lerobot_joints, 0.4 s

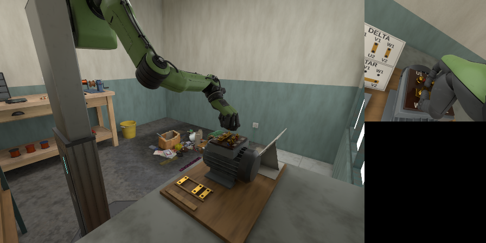R joints -6 41 88 -93 107, 333 -542 202, 0 -10 -100, -27 -96 9, 2, tips 18 34 106, 19 58 107, 7 45 63, -10 42 56. Torso joints 944. Base. Camera -271 -861 469, 68 66 -32, 70 -72 -1
{"j1.pos": -6.3, "j2.pos": 41.0, "j3.pos": 87.6, "j4.pos": -92.6, "j5.pos": 106.8, "grip.pos": 2, "thumb_x.pos": 18.2, "thumb_y.pos": 34.1, "thumb_z.pos": 105.6, "index_x.pos": 19.0, "index_y.pos": 58.1, "index_z.pos": 107.3, "middle_x.pos": 6.7, "middle_y.pos": 44.5, "middle_z.pos": 63.2, "ring_x.pos": -10.0, "ring_y.pos": 42.5, "ring_z.pos": 56.1, "t1.pos": 943.5, "forward.pos": 0.0, "left.pos": 0.0, "turn_left.pos": 0.0}

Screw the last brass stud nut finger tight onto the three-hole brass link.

{"j1.pos": -5.8, "j2.pos": 40.3, "j3.pos": 85.8, "j4.pos": -90.9, "j5.pos": 106.7, "grip.pos": 0, "thumb_x.pos": 18.2, "thumb_y.pos": 36.6, "thumb_z.pos": 104.0, "index_x.pos": 19.2, "index_y.pos": 54.0, "index_z.pos": 105.4, "middle_x.pos": 6.7, "middle_y.pos": 45.4, "middle_z.pos": 62.3, "ring_x.pos": -10.0, "ring_y.pos": 43.4, "ring_z.pos": 56.1, "t1.pos": 943.5, "forward.pos": 0.0, "left.pos": 0.0, "turn_left.pos": 0.0}
